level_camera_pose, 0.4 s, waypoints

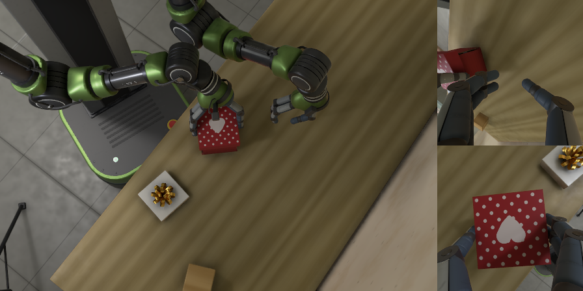R 6 1191 363, 5 90 -42, -99 0 -11, 105, tips 0 -61 146, 12 61 147, -12 62 147. L 188 1189 386, -39 91 -13, 92 38 -10, 38, tips 0 29 145, 12 -27 146, -12 -27 146. Base. Camera 1281, 1 97 25, 100 -1 0
R502798341505590458401500489105t500500500i500500500m500500500 L547797346461591487592538490038t500500500i500500500m500500500 B500500500

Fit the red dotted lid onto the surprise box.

R502798341505590458401500489110t500497500i500504500m500504500 Li500501500m500501500
